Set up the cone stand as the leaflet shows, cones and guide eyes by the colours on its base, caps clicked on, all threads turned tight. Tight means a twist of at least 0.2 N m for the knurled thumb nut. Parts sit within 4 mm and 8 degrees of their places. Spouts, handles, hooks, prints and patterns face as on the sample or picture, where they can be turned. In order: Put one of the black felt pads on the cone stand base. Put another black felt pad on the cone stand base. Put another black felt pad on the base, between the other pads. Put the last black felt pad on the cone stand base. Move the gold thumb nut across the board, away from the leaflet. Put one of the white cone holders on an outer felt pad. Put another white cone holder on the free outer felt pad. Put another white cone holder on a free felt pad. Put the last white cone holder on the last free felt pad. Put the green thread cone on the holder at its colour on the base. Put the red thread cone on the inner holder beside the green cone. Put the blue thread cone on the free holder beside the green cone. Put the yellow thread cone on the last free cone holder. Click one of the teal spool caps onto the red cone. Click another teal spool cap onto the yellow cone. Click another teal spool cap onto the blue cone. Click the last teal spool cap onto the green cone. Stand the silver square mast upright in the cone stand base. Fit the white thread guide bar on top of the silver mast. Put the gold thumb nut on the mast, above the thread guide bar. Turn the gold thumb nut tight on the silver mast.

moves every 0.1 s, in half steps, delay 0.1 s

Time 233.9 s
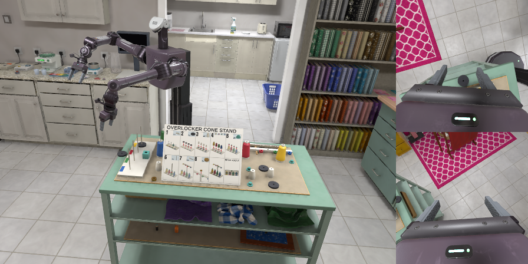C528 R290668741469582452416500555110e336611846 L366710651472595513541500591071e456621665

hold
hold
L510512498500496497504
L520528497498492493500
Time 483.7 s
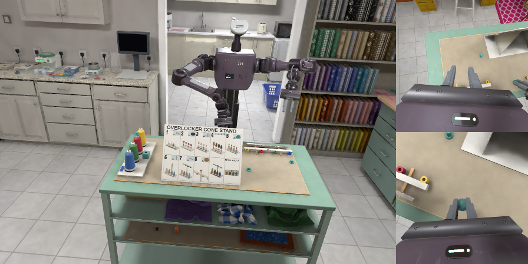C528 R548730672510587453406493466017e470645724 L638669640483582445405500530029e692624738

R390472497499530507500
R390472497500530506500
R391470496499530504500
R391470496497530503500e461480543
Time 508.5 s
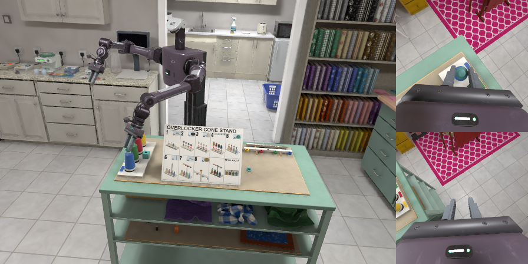C528 R319669741468582452417500555030e362627843 L411713596464585462428500569030e500637659

R510502487500502500500 L500486497
R516504471501506499500 L500470497
R526506447501510499500 L502442504500502500500
R534508430501514499500 L505422521500506500500
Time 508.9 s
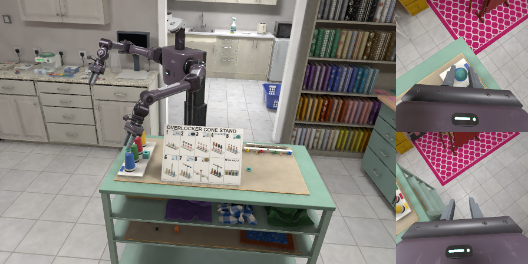C528 R322670734467583454419501559034e360626837 L411706595464585462428500569030e500634659

R539508421504516498500 L508418546499512501500
R542508418503518497500e493470400 L514426566499518504500
R542508418503518497500e502466397 L515430575499520504500
R542508418503516497500e511464395 L513430576499520501500
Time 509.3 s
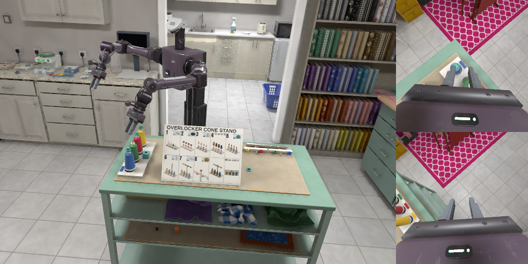C528 R331672715463584461427501569034e359620816 L413690608458584466437500577030e512628659

R539512418503516497500e520468392 L509430578499520501500
R538510420501516499500e528468392 L509432578500520503500
R536508424501516499500e536476396 L510434573500520503500
R532506434501514499500e537490406 L510442568499518501500
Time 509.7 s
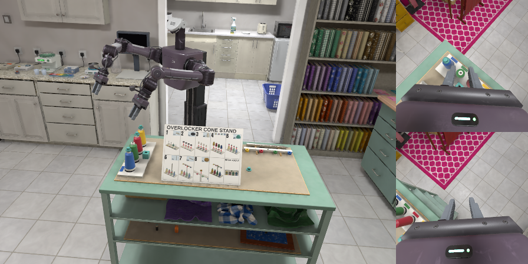C528 R339675697461586467437500577034e365613794 L415675624451583471449500586030e521625661

R524506454501510499500 L507456551499514501500
R515502476 L502472532501508501500
R505502491500502500500
L499496507
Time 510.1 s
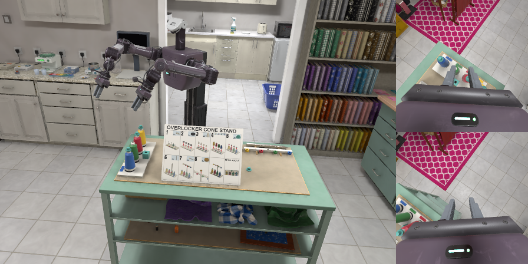C528 R343676689460587471441500581034e370613784 L416668631449582475455500589030e523624661

hold
R502498504
hold
hold
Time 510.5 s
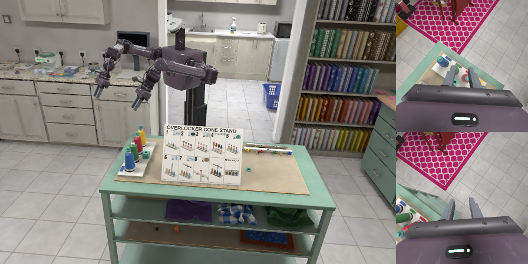C528 R343676689460587470441500581034e370613784 L416668631449582475455499589030e523624661

R500496506 L499498504
L497496506
hold
hold
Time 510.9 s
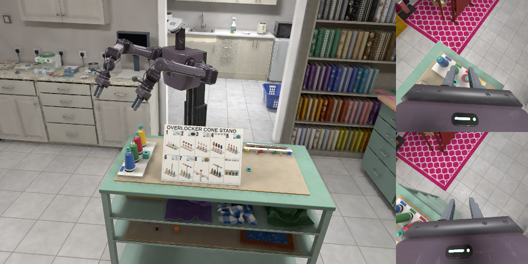C528 R343675690460587470441500580034e369613784 L415668631449582475455499589030e523624661

hold
B500501502
B497505510
B492513523
L507498501499500501500 B487521538
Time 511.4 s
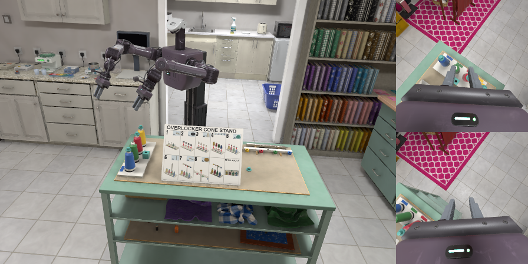C528 R347676685461587469438500578034e372613779 L422668629450582473452500588030e530624662

R513494498 B483527551
B480532561
B477536567
B476538570
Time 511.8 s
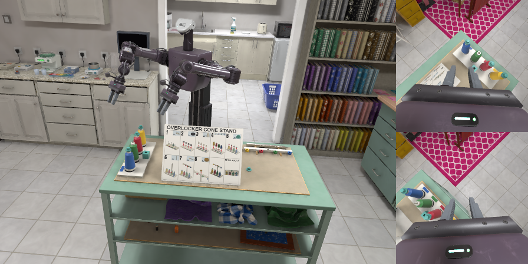C528 R385675657467587462425500566034e391613756 L469668616455582464437500578030e568624668

L499498504 B476537570
B477535568
B479532562
B482528553
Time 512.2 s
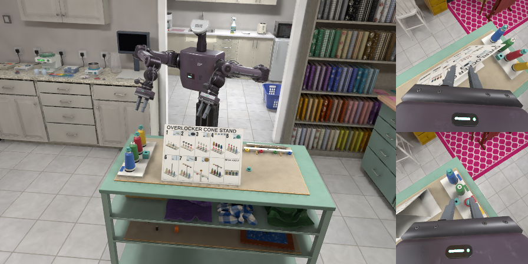C528 R433675636475586456413499549034e418613733 L524668612463582456422499563030e609624684

B486522541
B491515528
B496507514
B499504508
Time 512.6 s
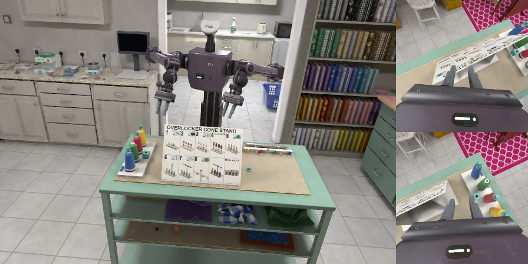C528 R456675630479586454409499541034e431613725 L548668615467582452417499556030e625623693

B501509515
B501518530
B499528545
B498535556
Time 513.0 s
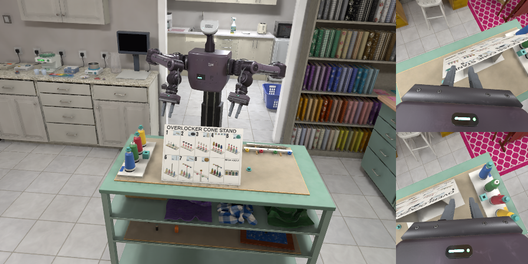C528 R479676620485587452405501531034e444613715 L572668614474582449411500546030e640624700

B498540564
B498543569
B497543570
B497542569
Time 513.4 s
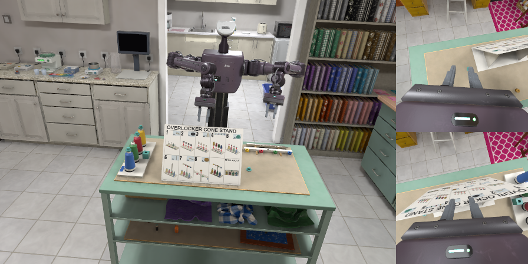C528 R528676609493587450401500513034e478613694 L621669622483582445404500529030e673624721

B498539565
B499535558
B499529548
B499522536
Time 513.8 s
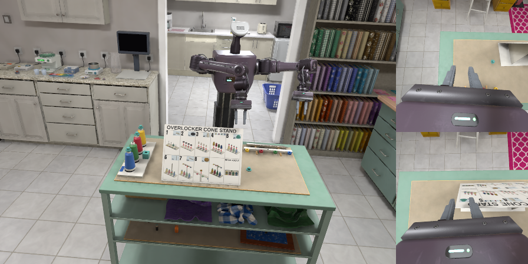C528 R579675609503587450400499493034e510613683 L668668639494582443401499510030e697624744

B500513522
hold
hold
hold
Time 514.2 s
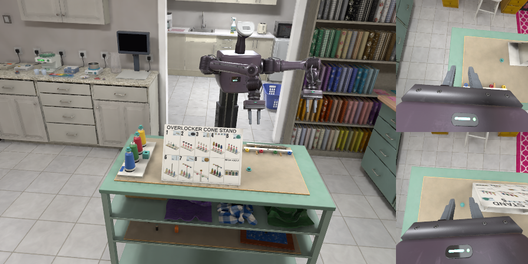C528 R584676609504587450400500491034e517613681 L672668641495582443400500508030e702623749

hold
hold
hold
hold
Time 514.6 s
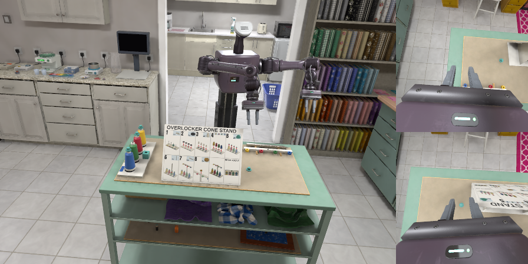C528 R585676609504587450400500491034e517613681 L672668641495582443400500508030e702624749

hold
hold
R497514503500496500500 L496498502
R504534507500492500500
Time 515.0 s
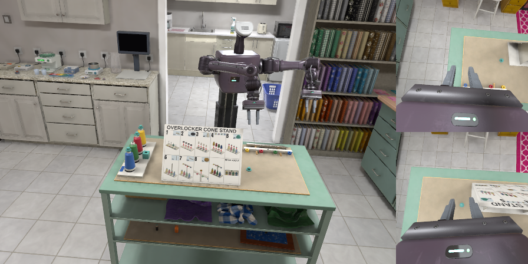C528 R584677609505587450401500489034e517614681 L672668641495582443400500508030e702624749

R510560507500484500500
R512582508500478500500
R507598507501480499500
R506600506500484497500
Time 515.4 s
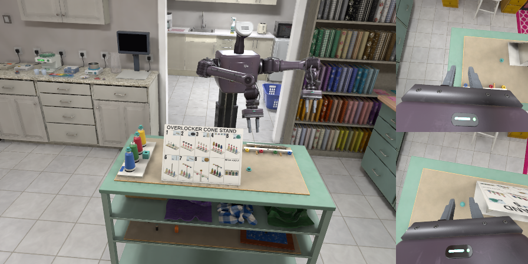C528 R587694610512587452403500476034e514622679 L672668641495582443400500508030e702624749

R503600506499490499500
R500600506
R499600504
R497602503e520548497
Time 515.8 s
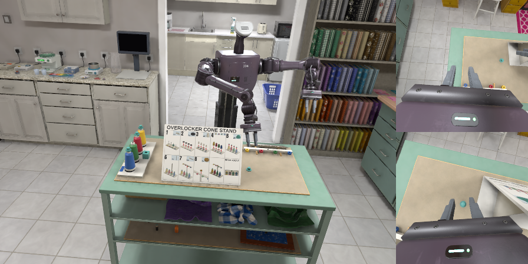C528 R588717611514587452404500472034e515634678 L672668641495582443400500508030e702624749

R496602502
R499598501
R497584503
R497564503
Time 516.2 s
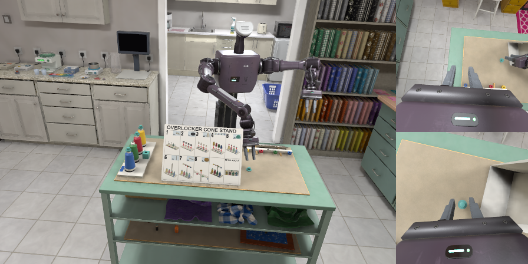C528 R588739611514587452404500472034e519644678 L672668641495582443400500508030e702624749

R497538503
R499516504
R497504503
hold
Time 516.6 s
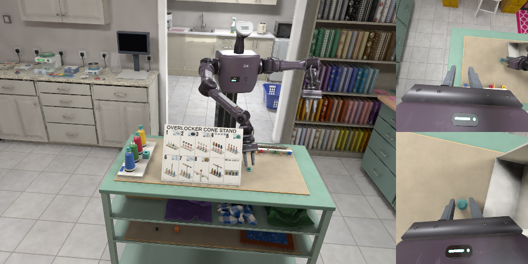C528 R588745611514587452404500472034e520648678 L672668641495582443400500508030e702624749

hold
R499502501
R501508501
R500516503
R499522501
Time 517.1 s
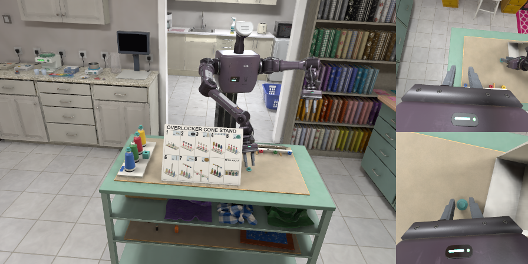C528 R588746611514587452404500472034e522649679 L672668641495582443400500508030e702624749

R497520500
R497514503
hold
hold
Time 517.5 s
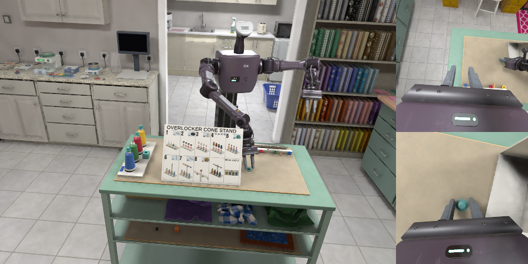C528 R588750611514587452404500472034e523651679 L672668641495582443400500508030e702624749

hold
R499498501500500500476
hold
hold
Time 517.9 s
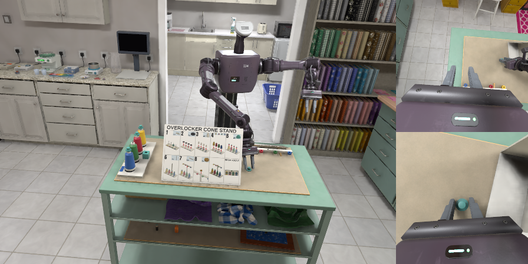C528 R588750611514587452404500472034e523651679 L672668641495582443400500508030e702624749

hold
hold
hold
hold
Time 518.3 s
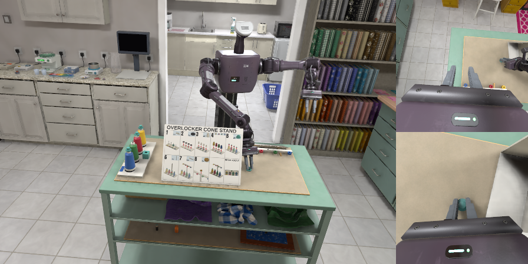C528 R588750611514587452404500472017e523651679 L672668641495582443400500508030e702624749

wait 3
R497482503
R497460503
R496430502
R499406501
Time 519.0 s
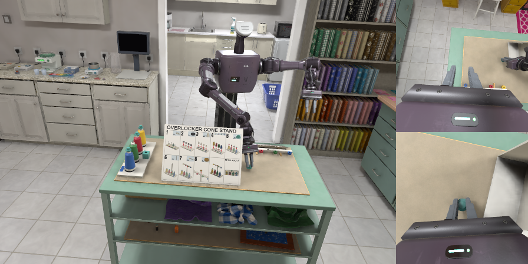C528 R588742611514586452404500472017e520647678 L672668641495582443400500508030e702624749

R499394501
R497392503
R499392501e494444497
R497392500e500440500
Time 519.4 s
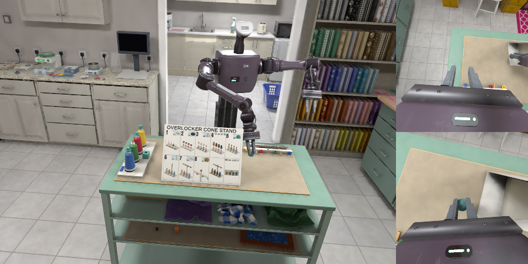C528 R588718611514586452404500472017e515634678 L672668641495582443400500508030e702624749

R499390501e500446503
R497390503
R496390502
R492394503
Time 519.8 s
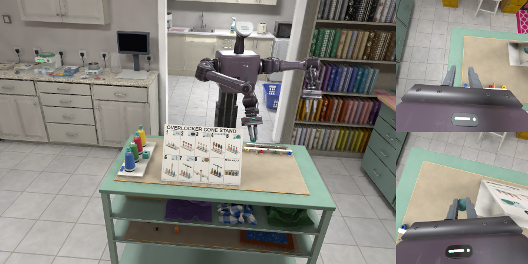C528 R588694611514586452404500472017e513622679 L672668641495582443400500508030e702624749

R469404504500504500500
R441420504500510500500
R410450505500512500500
R393478506500514500500
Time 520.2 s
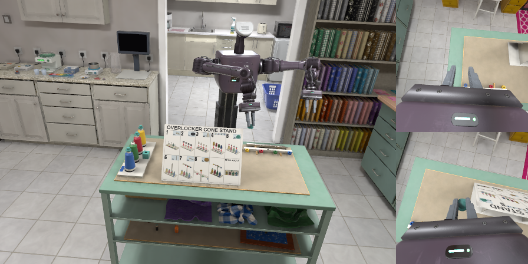C528 R574677611511586451402500479017e504615682 L672668641495582443400500508030e702624749

R387494506500516500500
R388500507501516501500e436500524
R390500508500516500500
R390498508500516500500
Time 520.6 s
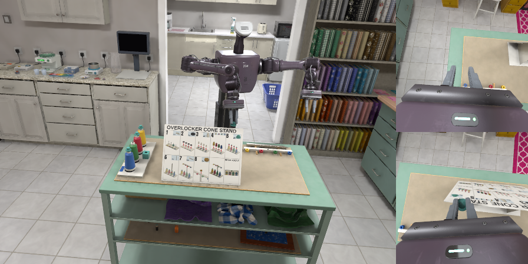C528 R552676612505586450401500489017e487615688 L672668641495582443400500508030e702624749

R390500508500516500500
R388500507500516500500
R388500507500516500500
R388498507500516500500
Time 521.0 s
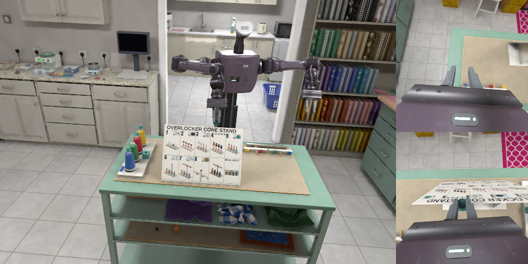C528 R528677613499586450400500501017e473619697 L672668641495582443400500508030e702624749

R388498507500516500500e457508539
R390498508501516501500e461504541
R391498510501516501500
R390498508500516500500
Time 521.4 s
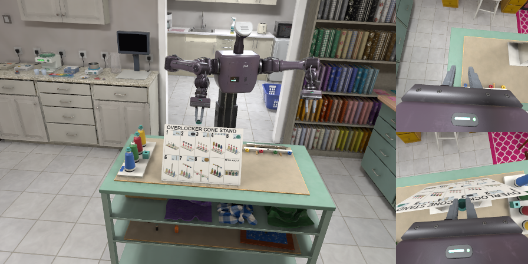C528 R503677614493587451401500514017e463621707 L672668641495582443400500508030e702624749

R390498508500516500500
R390498508500516500500
R390498508499516501500
R390498508499516501500
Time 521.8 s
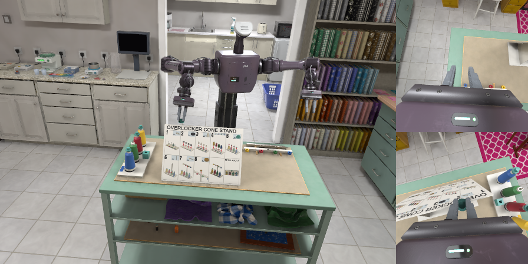C528 R478677615488587452403500526017e456625715 L672668641495582443400500508030e702624749

R393498508500516500500
R393502508500516500500
R393510508499516501500
R396520508499516501500
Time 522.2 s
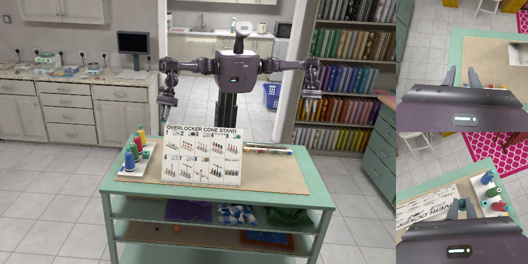C528 R454678616482587454407500537017e453628720 L672668641495582443400500508030e702624749

R401536508500514500500
R407550508500514500500e499506504
R411556509499514501500e499506501
R412556508499512501500e503506494
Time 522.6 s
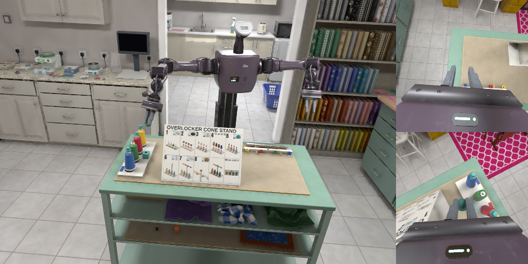C528 R432688617477587456412500547017e452630722 L672668641496582443400500508030e702624749

R411558509500512500500
R415556508499512501500
R438558507499510501500
R465556505
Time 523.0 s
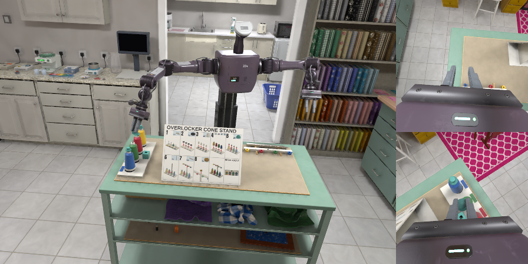C528 R413704618473587458416500555017e453632719 L672668641496582443400500508030e702624749

R489538503500502500500
R500518503
hold
hold
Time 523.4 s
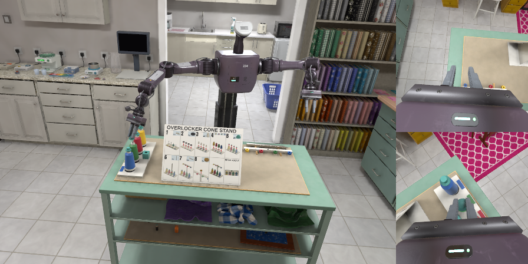C528 R412708618473587459417500555017e454633717 L672668641496582443400500508030e702624749

hold
hold
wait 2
R506496503
R509496503
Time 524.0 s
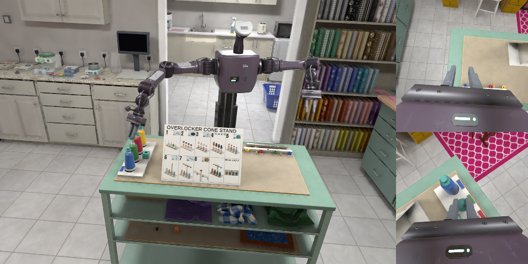C528 R413708618473587459417500555017e454633717 L672668641496582443400500508030e702624749

hold
hold
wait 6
R502500504
R502504504499500501500
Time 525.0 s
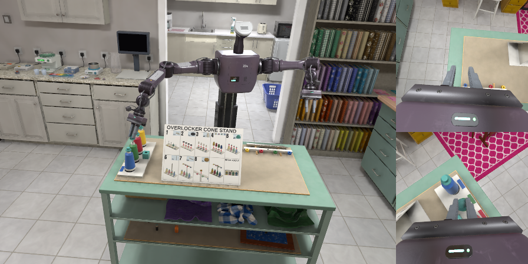C528 R413708618473587459417500555017e454633718 L672668641496582443400500508030e702624749

R503506506
R503508506
R502508504
R503508503
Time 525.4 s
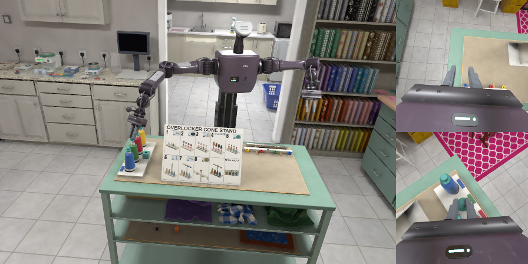C528 R413710619472587458417500555017e454634718 L672668641496582443400500508030e702624749

R503508503
R503508503
R501508501
R501508501
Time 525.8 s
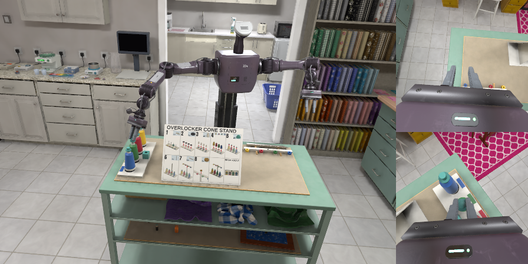C528 R413713619472587458417500555017e454635718 L672668641496582443400500508030e702624749

R502508504
R502508504
R502514504501500501500
R502518504
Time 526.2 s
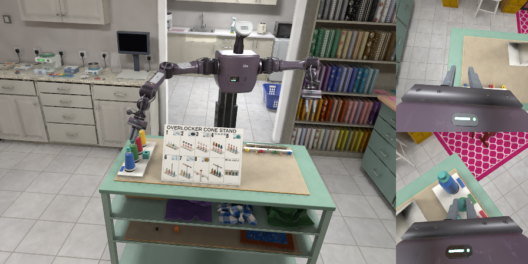C528 R413713619472586458417500555017e454635717 L672668642495582443400500508030e702624749

R502524504
R500528503
R500532503
R500536503
